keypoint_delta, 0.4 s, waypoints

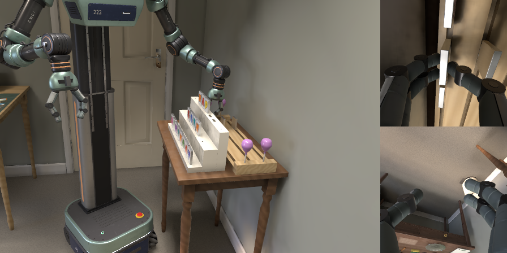R -385 365 958, 14 98 -15, 73 0 68, 56, tips 0 -37 145, 12 36 146, -12 36 146. L 146 529 1518, -13 99 -3, 96 14 24, 5, tips 0 12 145, 12 -10 147, -12 -10 146. Base. Camera 630, 2 37 93, 100 -6 0

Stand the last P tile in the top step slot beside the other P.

R500500500496500498503500504t500500500i500500500m500500500 L494422511500499491523500473t500489495i500508497m500507497 B500500500
